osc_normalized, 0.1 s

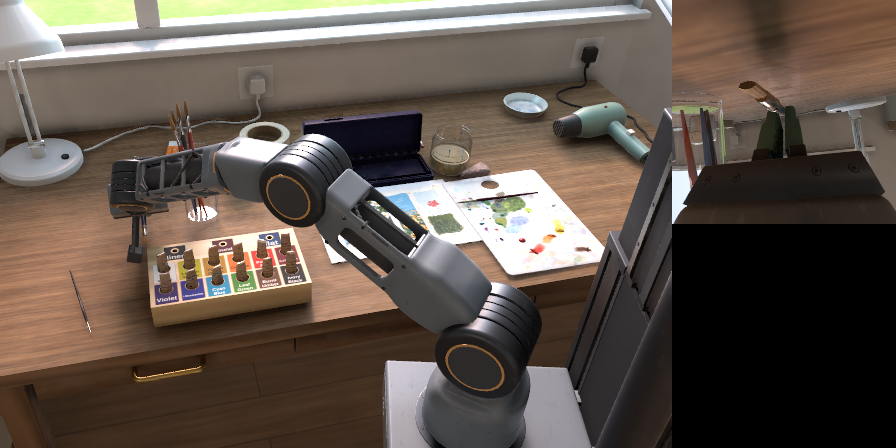R 627 -392 48, 21 -67 -71, 95 30 0, 7. Base. Camera 256 614 794, 1 -79 -61, -100 -3 3

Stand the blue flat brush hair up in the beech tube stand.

[0.008, 0.122, 0.085, -0.001, 0.003, -0.159, 0.99, 0.000, 0.000, 0.000]
